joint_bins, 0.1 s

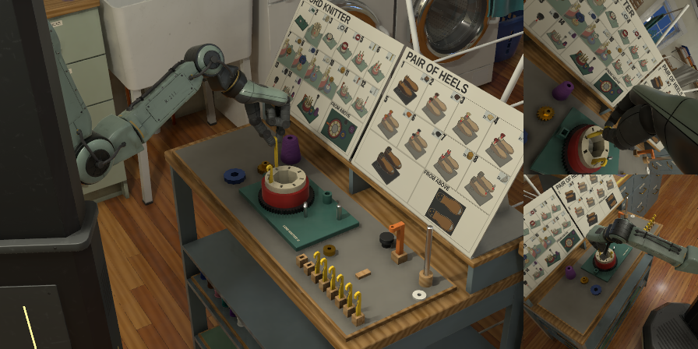R joints 44 7 102 -26 -74 18, 410 -435 177, -18 -17 -97, 40 -91 8, 0, tips 20 48 148, 23 66 150, 8 54 76, -13 52 67. Torso joints 786. Base. Camera -1246 -459 1202, 83 3 -56, 0 -100 -5

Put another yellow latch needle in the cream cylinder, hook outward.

128 128 127 128 129 128 0 128 128 128 128 128 128 128 128 128 128 128 128 128 128 128 128
